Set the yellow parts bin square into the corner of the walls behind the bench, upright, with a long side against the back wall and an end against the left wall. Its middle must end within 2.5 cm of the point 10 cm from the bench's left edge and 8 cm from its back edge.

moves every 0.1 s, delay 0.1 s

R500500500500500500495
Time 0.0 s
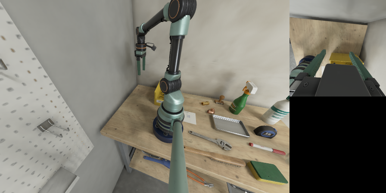C537 R495569412500600501533500595080

R504501500500505500500
R511502499500512500484
R519505499500520500500
R526509499500528500489
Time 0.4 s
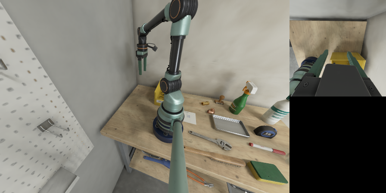C537 R498570412500600501543500590064

R530513498500534500500
R531516498500538500495
R530519498500539500500
R529521498500540500500
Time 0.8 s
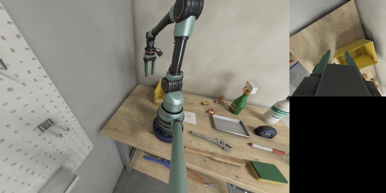C537 R511576412500600501582500557048

R527523498500539500500
R525525499500540500500
R520523499500536500500
R515520499500532500500
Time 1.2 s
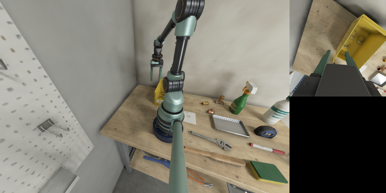C537 R522586411500600501600500503048

R509516499500524500500
R505512500500517500500
R502507500500510500500
R501503500
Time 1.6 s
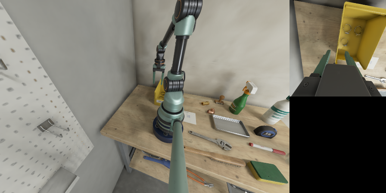C537 R526592411500600501596500471048

R500500500500501500500
hold
hold
R499508501
R498521501
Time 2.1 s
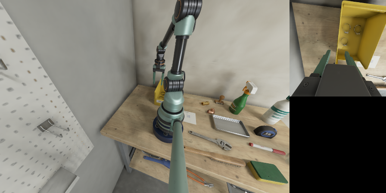C537 R526594411500600501595500469048

R498532500
R499537500500500500484
R500533500
R500525500
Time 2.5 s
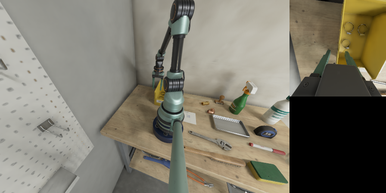C537 R525607411500600500595500469048

R500514500
hold
hold
R500500500500500500468
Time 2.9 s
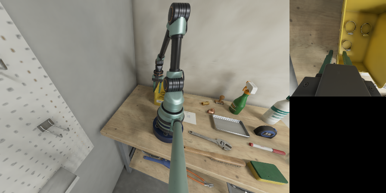C537 R526612411500600501595500469032

R500500500
hold
hold
R499500500
R499495500
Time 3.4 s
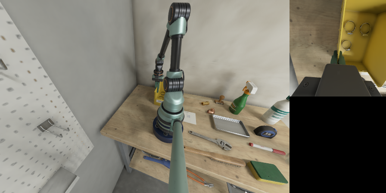C537 R526611411500600500595500468003

R498488500
R496483497
R495482495
R496488496
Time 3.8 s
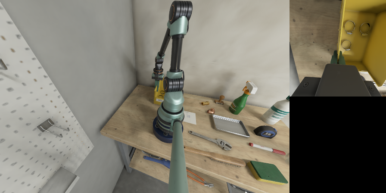C537 R524607410500600500595500469003

hold
R500498500
hold
R499499500
R496499497500494499500
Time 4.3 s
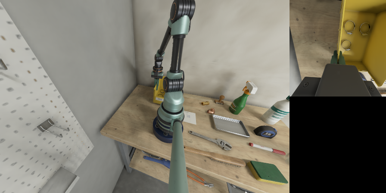C537 R524605409500600500595500469003

R492499492500487499500
R487499489500480499500
R483499487500475499500
R481499488500471499500
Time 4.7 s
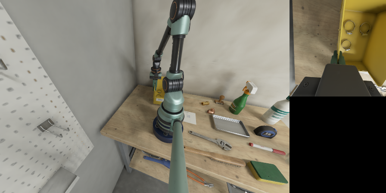C537 R519605406500600500600500491003

R480499490500468499500
R481498496500467499500
R482498501501467499500
R484500509501468500500
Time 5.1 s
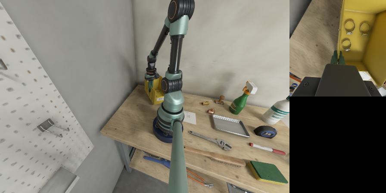C537 R511605403500600500593500538003

R486501517501467499500
R489503525501467499500
R492504531501468500500
R495504533501471500500
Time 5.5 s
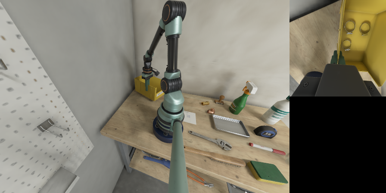C537 R505606410500600499564500577003

R497503531501476500500
R499501525502482500500
R500499518502488500500
R500499509
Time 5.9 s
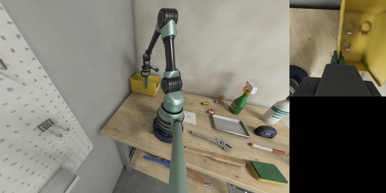C537 R504608422500600499535501594003

R500499504502499500500
R500499501502500500500
hold
R499499501
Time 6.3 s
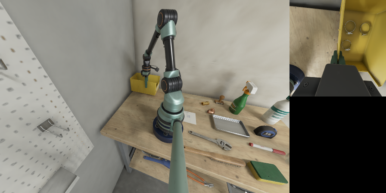C537 R504607424500600500533500594003

R497502505
R496505509
R496506510502500500500
R496506509
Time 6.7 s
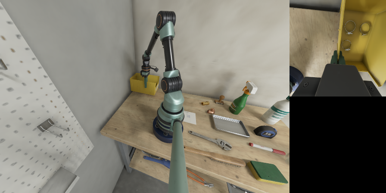C537 R503609426500600500533500594003

R496504508
R497503506
hold
R499501501501500500500
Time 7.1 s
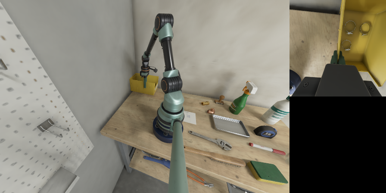C537 R502611429500600501533499595003

hold
hold
R499501501499500500525
hold
hold
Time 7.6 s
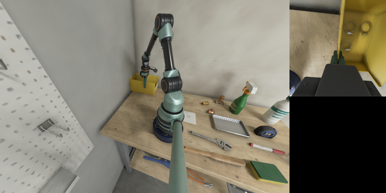C537 R502611429499600502533499595017

hold
R501494499499500500528
R501482499
R501468498500500500525
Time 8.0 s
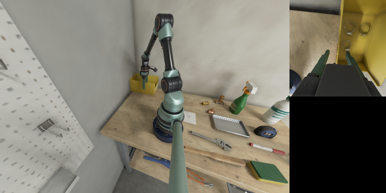C537 R502610429500600501533499595056

R502456496
R504453491
R506454486
R508461484
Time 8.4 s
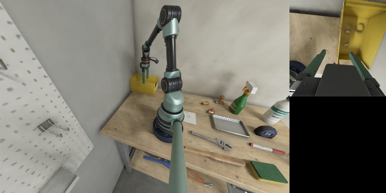C537 R503591426500600501533499595080

R508471485
R505482489
R502493495
hold
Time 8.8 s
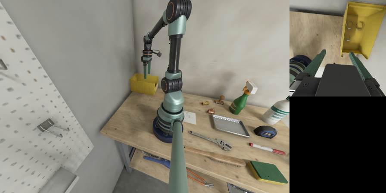C537 R506580421500600501533499595080

hold
R500500500
hold
hold
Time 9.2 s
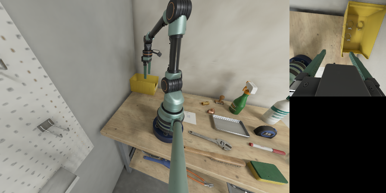C537 R506580421500600501533499595080

hold
hold
hold
hold
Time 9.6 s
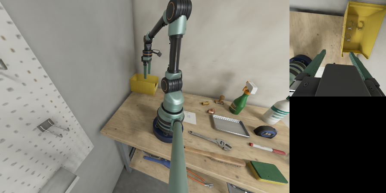C537 R506580421500600501533499595080

done
